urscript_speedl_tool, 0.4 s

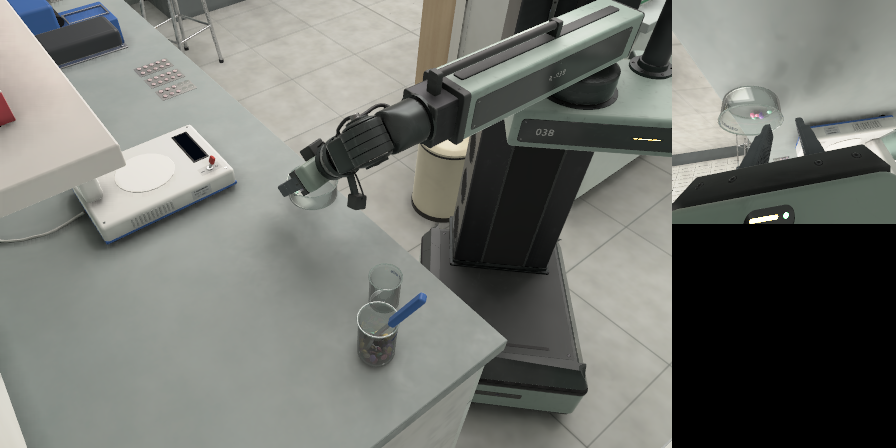R -89 701 783, -51 73 46, -67 0 -74, 40. Camera 767, -1 72 69, 100 1 0

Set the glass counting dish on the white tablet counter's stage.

speedl(in_tool([0.036, 0.000, 0.038, 0.00, 0.00, 0.00]), a=5)
rq_move(163)
